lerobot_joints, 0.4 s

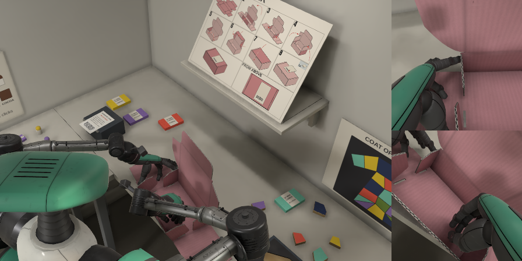R joints 100 24 -109 122 45 -89 116, 418 -3 847, 3 0 -100, 98 -18 3, 3, tips 15 37 124, 21 56 125, 4 53 125, -13 52 122, -27 55 109. L joints 66 57 -73 105 68 -46 53, 524 125 825, -18 -46 -87, -98 10 15, 96, tips -12 26 110, 58 -119 111, 4 -153 102, -13 -68 117, -38 -123 85. Torso joints 223. Base. Camera -201 -534 1972, 60 42 -68, 57 -82 0
{"right_j1.pos": 99.6, "right_j2.pos": 23.6, "right_j3.pos": -109.0, "right_j4.pos": 122.2, "right_j5.pos": 44.8, "right_j6.pos": -89.3, "right_j7.pos": 115.7, "right_grip.pos": 3, "right_thumb_x.pos": 15.5, "right_thumb_y.pos": 36.6, "right_thumb_z.pos": 124.1, "right_index_x.pos": 20.8, "right_index_y.pos": 56.1, "right_index_z.pos": 125.3, "right_middle_x.pos": 4.3, "right_middle_y.pos": 53.0, "right_middle_z.pos": 125.3, "right_ring_x.pos": -12.5, "right_ring_y.pos": 51.7, "right_ring_z.pos": 122.0, "right_little_x.pos": -27.4, "right_little_y.pos": 55.3, "right_little_z.pos": 109.1, "left_j1.pos": 65.9, "left_j2.pos": 57.1, "left_j3.pos": -72.9, "left_j4.pos": 104.5, "left_j5.pos": 68.4, "left_j6.pos": -46.0, "left_j7.pos": 52.7, "left_grip.pos": 100, "left_thumb_x.pos": -11.9, "left_thumb_y.pos": 25.8, "left_thumb_z.pos": 109.9, "left_index_x.pos": 57.7, "left_index_y.pos": -118.6, "left_index_z.pos": 111.2, "left_middle_x.pos": 4.2, "left_middle_y.pos": -153.3, "left_middle_z.pos": 101.7, "left_ring_x.pos": -12.8, "left_ring_y.pos": -68.2, "left_ring_z.pos": 116.7, "left_little_x.pos": -38.0, "left_little_y.pos": -123.4, "left_little_z.pos": 84.5, "t1.pos": 222.7, "forward.pos": 0.0, "left.pos": 0.0, "turn_left.pos": 0.0}

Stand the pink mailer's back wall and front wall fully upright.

{"right_j1.pos": 99.7, "right_j2.pos": 23.7, "right_j3.pos": -109.0, "right_j4.pos": 122.1, "right_j5.pos": 44.8, "right_j6.pos": -89.2, "right_j7.pos": 115.6, "right_grip.pos": 1, "right_thumb_x.pos": 15.0, "right_thumb_y.pos": 41.8, "right_thumb_z.pos": 124.2, "right_index_x.pos": 20.8, "right_index_y.pos": 51.1, "right_index_z.pos": 125.3, "right_middle_x.pos": 4.4, "right_middle_y.pos": 50.0, "right_middle_z.pos": 125.3, "right_ring_x.pos": -12.5, "right_ring_y.pos": 51.2, "right_ring_z.pos": 121.9, "right_little_x.pos": -27.5, "right_little_y.pos": 53.5, "right_little_z.pos": 109.0, "left_j1.pos": 65.5, "left_j2.pos": 56.7, "left_j3.pos": -73.3, "left_j4.pos": 103.5, "left_j5.pos": 69.3, "left_j6.pos": -45.8, "left_j7.pos": 51.4, "left_grip.pos": 100, "left_thumb_x.pos": -12.5, "left_thumb_y.pos": 26.0, "left_thumb_z.pos": 109.9, "left_index_x.pos": 58.8, "left_index_y.pos": -116.7, "left_index_z.pos": 111.6, "left_middle_x.pos": 4.2, "left_middle_y.pos": -153.3, "left_middle_z.pos": 101.7, "left_ring_x.pos": -10.6, "left_ring_y.pos": -72.8, "left_ring_z.pos": 120.1, "left_little_x.pos": -37.9, "left_little_y.pos": -123.4, "left_little_z.pos": 84.5, "t1.pos": 222.3, "forward.pos": 0.0, "left.pos": 0.1, "turn_left.pos": 0.0}
